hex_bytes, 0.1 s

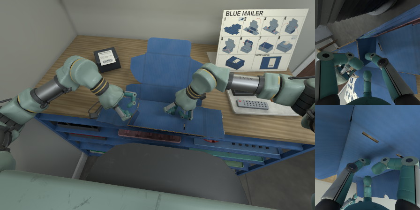R 72 553 341, -38 92 0, -11 -5 -99, 10, tips 0 0 146, 17 9 108, -17 10 108. L -106 498 301, 54 83 -16, -82 56 10, 10, tips 0 1 148, 16 -10 108, -16 -9 108. Base. Head 7 55. Camera 1430, 0 82 57, 100 0 0

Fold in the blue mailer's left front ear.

800800800800800800E2380080080080080080080080080086E7C087678F81C7EBEDA800800800800800800800800800800800800800800
